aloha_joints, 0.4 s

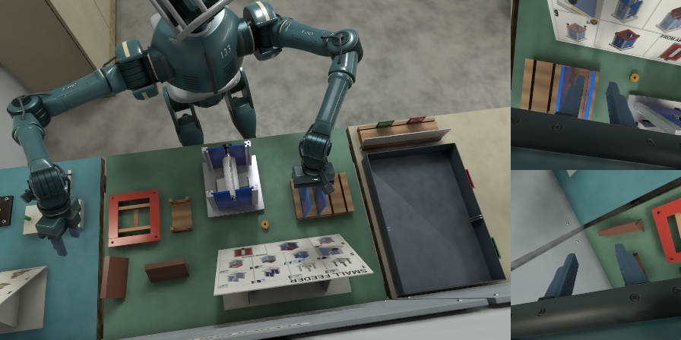R joints 132 74 -112 90 -102 87 -48, 501 -523 284, 44 -28 -85, -75 41 -52, 52. L joints 119 27 -117 78 -73 65 30, 607 142 214, 36 -10 -93, -27 -96 0, 32. Torso joints 404. Base. Camera 821 -115 1209, -33 13 -93, 37 93 0
[2.077, 0.474, -2.041, 1.359, -1.274, 1.135, 0.527, 0.29, 2.305, 1.292, -1.956, 1.569, -1.775, 1.512, -0.841, 0.47, 0.404, 0.000, 0.000, 0.000]

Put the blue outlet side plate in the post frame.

[2.029, 0.503, -2.082, 1.441, -1.350, 1.044, 0.622, 0.29, 2.304, 1.292, -1.956, 1.569, -1.775, 1.511, -0.842, 0.47, 0.404, 0.000, 0.000, 0.000]
